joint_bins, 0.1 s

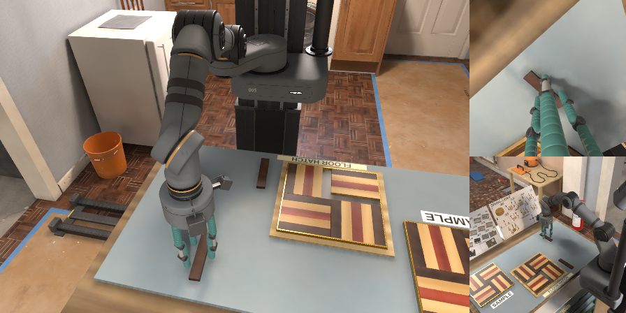R joints 38 -41 58 68 -17 63 -16, 653 -74 33, 0 0 -100, 3 -100 0, 50. Torso joints 820. Base. Camera 1062 117 667, -75 -17 -64, -19 98 -4

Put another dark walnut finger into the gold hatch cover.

128 128 128 128 128 128 128 51 128 128 128 128
